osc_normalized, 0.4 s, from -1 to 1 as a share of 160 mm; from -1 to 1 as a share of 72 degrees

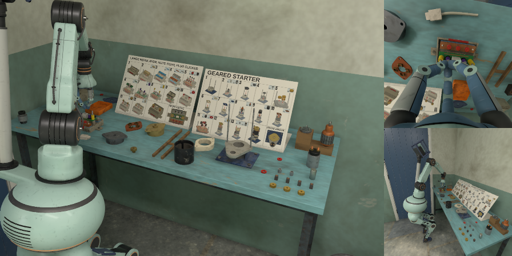R 357 229 114, -7 -1 -100, 37 93 -4, 0, tips 0 -7 147, 6 4 148, -6 3 146. Base. Camera -875 -868 783, 81 38 -44, 43 -90 1

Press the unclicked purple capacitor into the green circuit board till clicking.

[0.045, 0.003, -0.153, 0.000, 0.000, 0.000, 1.00, 0.000, -0.019, 0.009, 0.025, 0.012, 0.015, -0.021, 0.015, 0.015, 0.000, 0.000, 0.000]
